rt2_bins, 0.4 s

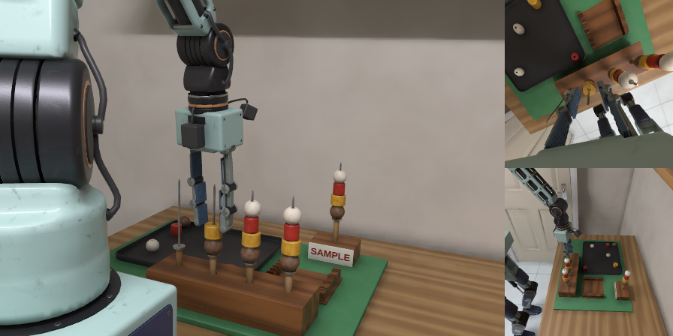R 455 48 993, 9 -2 -100, -19 -98 0, 43. Base. Camera -258 -327 1256, 90 39 -22, 40 -92 3

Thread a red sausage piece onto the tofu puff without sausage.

0 137 136 191 128 128 128 176 128 128 128
